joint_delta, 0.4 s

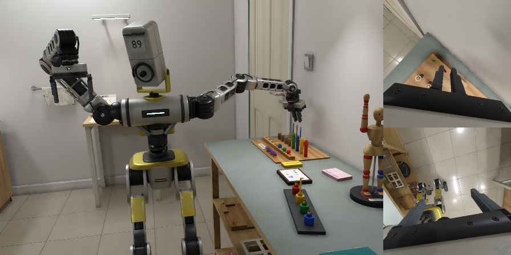R joints 8 139 26 102 -33 104 -151, 282 -289 398, 0 0 -100, 0 -100 0, 110. L joints 68 138 -100 53 -74 62 -145, -195 789 130, -18 32 -93, 86 50 1, 17. Torso joints 333. Base. Camera 1483 -9 559, -96 11 -24, 13 99 -5

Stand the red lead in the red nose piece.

R500500500500500500500500 L506501487510494489512500 B500500500
